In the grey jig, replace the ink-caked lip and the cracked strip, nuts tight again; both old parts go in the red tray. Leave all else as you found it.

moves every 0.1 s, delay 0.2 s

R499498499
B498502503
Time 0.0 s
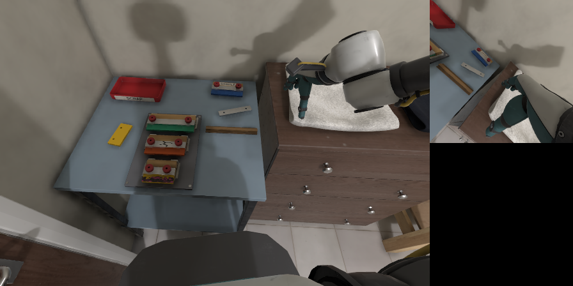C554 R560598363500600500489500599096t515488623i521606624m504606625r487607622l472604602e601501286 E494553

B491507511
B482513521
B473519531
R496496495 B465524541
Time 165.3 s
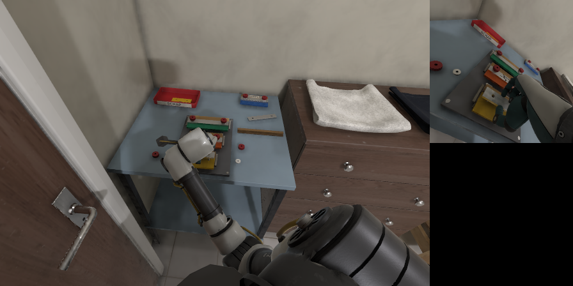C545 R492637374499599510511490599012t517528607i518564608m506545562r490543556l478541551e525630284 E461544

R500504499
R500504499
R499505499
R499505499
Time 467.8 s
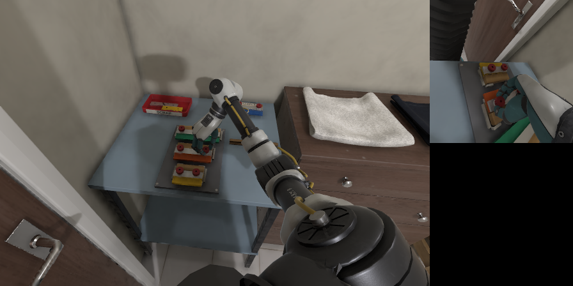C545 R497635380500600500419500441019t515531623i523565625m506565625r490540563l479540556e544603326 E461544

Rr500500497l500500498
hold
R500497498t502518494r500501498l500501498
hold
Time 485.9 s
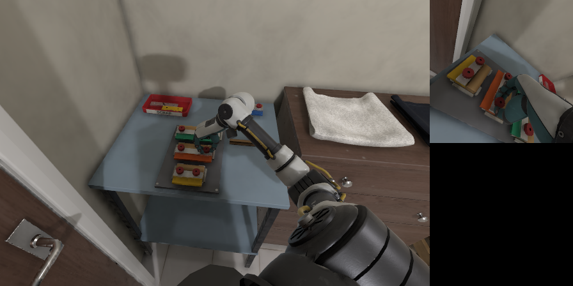C545 R497636380500600499402500521018t514530624i524562625m507564626r490540561l479540555e565606316 E461544

R500499499500552500500l500501498
R500499499500551499500t504518494r500501498l500501498
R500499499500552499500
R500499499501553499500t506518494r500501499l500501499
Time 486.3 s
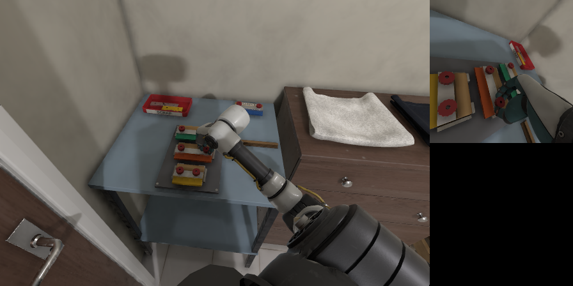C545 R497636380499600499443500582017t513530624i525561625m506563626r490541558l478541552e561616305 E461544

R501498499500549499500
R501498498500531498500
R501498499500512498500t508518495r500501499
R502498499
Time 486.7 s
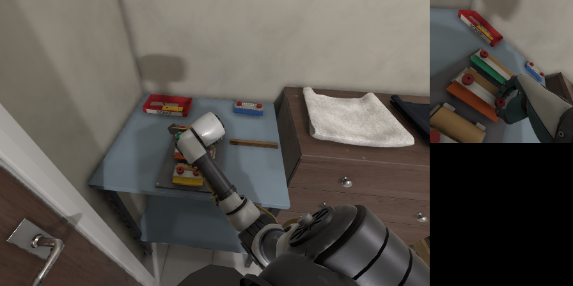C545 R497636380499600499510501599017t511530624i525561625m506564626r490542557l478542551e535626296 E461544

Rt510518495r500501499
hold
Rt511518494
hold
hold
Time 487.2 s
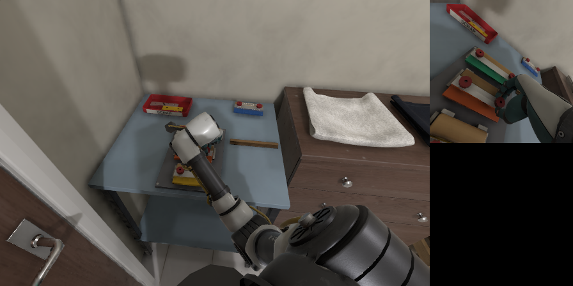C545 R497636380500600500515500599017t512530624i525561625m506564626r490543556l478542551e530626296 E461544

R501498499501510500500
R501498499501519500500
R500498499500515500500t511519494i496490497
hold
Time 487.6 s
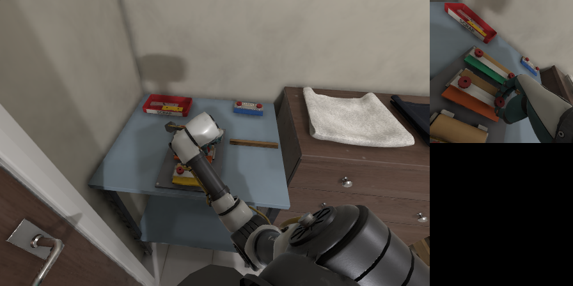C545 R497636380500600500520500598017t513530624i525562625m506563626r490543556l478542551e528626295 E461544

hold
hold
Rt504519494
hold
hold
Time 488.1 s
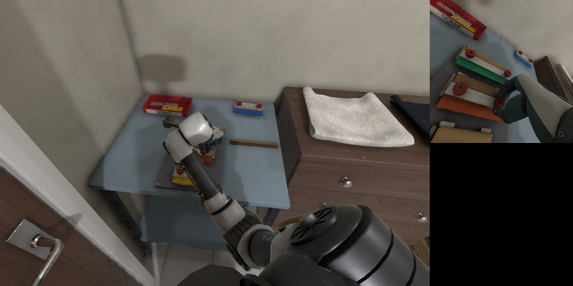C545 R497636380500600500533500595018t518530624i523562625m506562625r490543556l478542551e525626296 E461544

Rt502510497i499495498m500495498
Rt501500500i501500500m500499500
Rt500498500i500502500m500502500
Rt501496500i500504500m500504500
Rt500491500i499509500m500510500r500499502l500499501
Rt499493500i500509500m500509500r500497503l501498505
Rt498496500i500505500m500505500r500498506l500499503
Rt498499500r500499504l501498503
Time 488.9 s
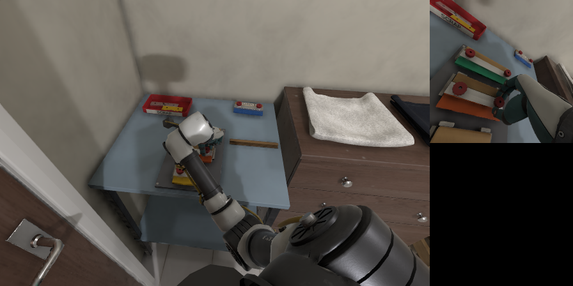C545 R497636380500600500533500594028t518525624i524568625m506568626r490542556l478542551e525626296 E461544

Rl501498503
Rr500500502
Rm501500500r500500502
Rr500500502l500500501
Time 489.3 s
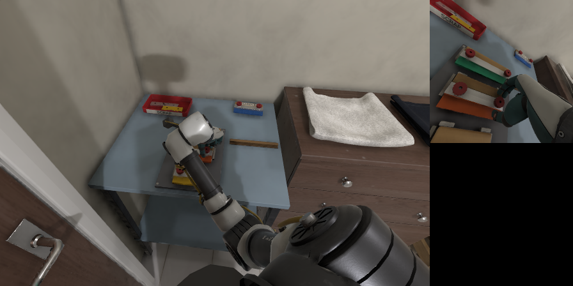C545 R497636380500600500533500594038t516520624i524573625m506573626r490540562l479539556e525626296 E461544

Rr500500502l500500501
Rr500500502
Rr500500502l500501501
R500497499
R500495499l500501501
R500491499
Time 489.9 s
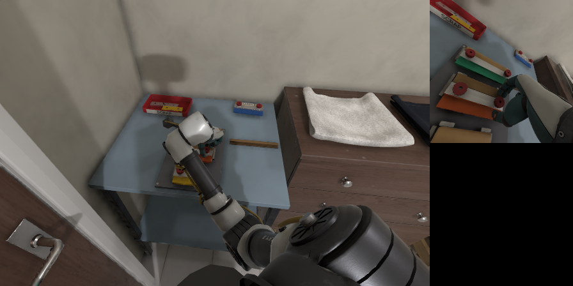C545 R497636380500600500533500594038t516520624i524573625m507573626r490540566l479539559e525626296 E461544

R500488499
R500487498
R500489498
R500493499
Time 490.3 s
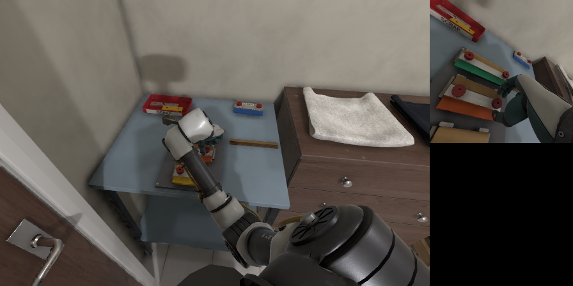C545 R497633380500600500533500594038t516520624i524573625m507573626r490540566l478539560e524625297 E461544

hold
hold
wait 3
R500494498500499500500
R501488497500498500500t499494500i500506500m500506500
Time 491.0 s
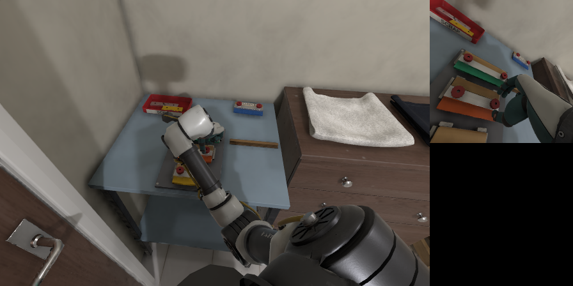C545 R498631380500600500533500594038t516520624i524573625m507573626r490540566l478539560e524624298 E461544

R504480494500493500500t499482500i500518500m500518500
R509474489500487500500t500480500i500520500m500520500
R515469484500480500500t500486500
R517468481500476500500
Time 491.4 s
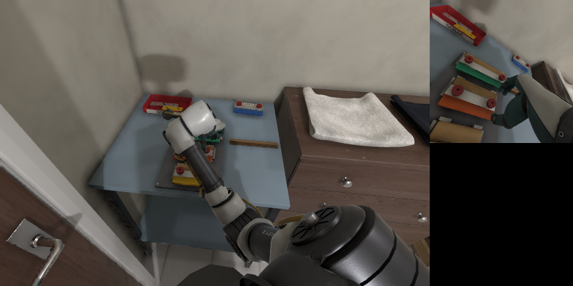C545 R499625379500600500526500597061t515509625i524585626m507585626r490540566l478539560e525624299 E461544

R516470482500477500500
R513474485500481500500
R510478487500484500500
R507482488500487500500
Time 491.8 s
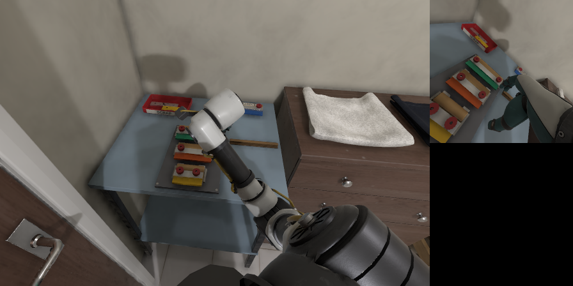C545 R506613372500600500494500600080t515499625i524594625m507594626r490540566l478539560e544621305 E461544

R504487491499490500500
R500493495
hold
R496499499500500501500
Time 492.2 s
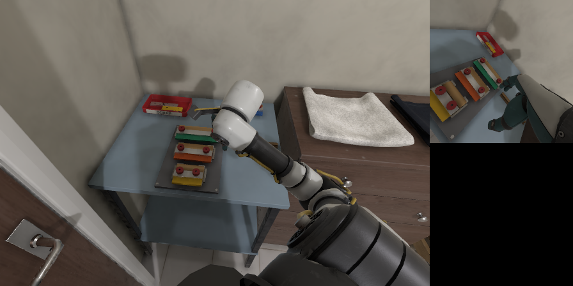C545 R509606368501600500476500597080t515499625i524594625m507594626r490540566l478539560e570607312 E461544

hold
hold
hold
hold
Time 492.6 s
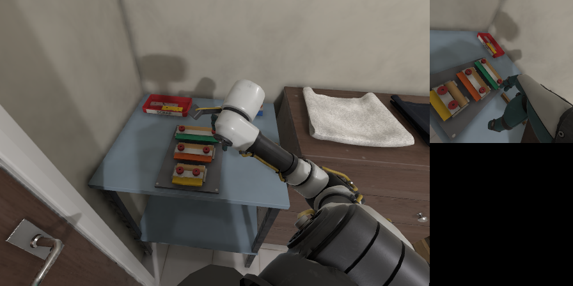C545 R509606367500600500476500597080t515499625i524594625m507594626r490540566l478539560e574604313 E461544

hold
R497499500
hold
R497498499
hold
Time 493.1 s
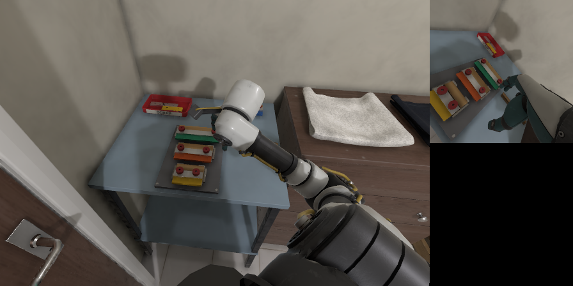C545 R509607368500600500476500597080t515499625i524594625m507594626r490540566l478539560e573604313 E461544

hold
hold
hold
hold
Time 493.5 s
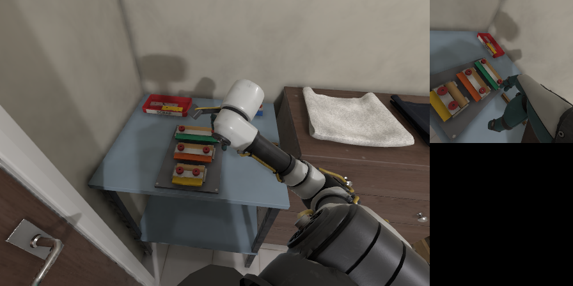C545 R508606368500600500476500597080t515499625i524594625m507594626r490540566l478539560e572605313 E461544

hold
hold
hold
hold
